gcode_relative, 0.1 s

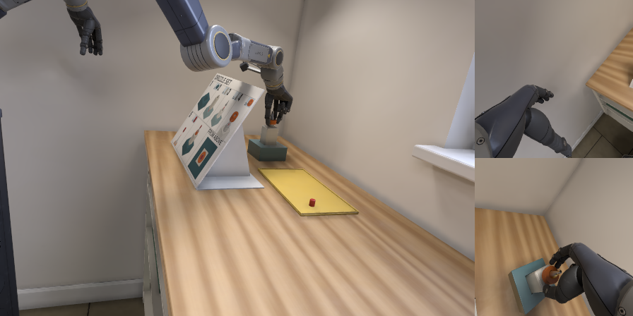R 674 -339 975, 0 0 -100, 99 -13 0, 42, tips 15 18 125, 24 75 126, 6 75 125, -10 40 62, -21 39 56. L 387 199 1131, 0 -1 -100, -91 -42 0, 96, tips 15 12 123, 21 -106 124, 4 -106 125, -13 -107 122, -28 -104 102. Base. Camera -421 -699 1184, 88 38 -30, 43 -90 12

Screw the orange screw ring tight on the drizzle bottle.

T1 G91 G1 X-0.7 Y0.3 Z-0.4 A-0.2 B0.2 C8.9 S30.2
T1 M100 (thumb) -0.6 -1.1 0.0
